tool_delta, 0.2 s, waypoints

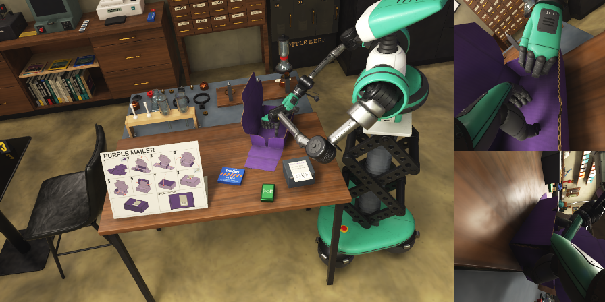R 137 1247 1600, -63 74 23, -31 3 -95, 9, tips 12 34 124, 21 58 125, 4 57 124, -12 56 121, -27 57 109. L 90 1251 1489, 0 100 0, 26 0 -97, 50, tips 15 -15 124, 21 -79 125, 4 -80 125, -12 -80 122, -28 -82 109. Base. Camera 2069, -8 67 73, 99 12 0

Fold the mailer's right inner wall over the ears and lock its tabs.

R499500505500501500491t505522492i500491497m500498499r500499500l500500500 L500502522500501500499t504499501i500500500m501500500r500500500 B500500500
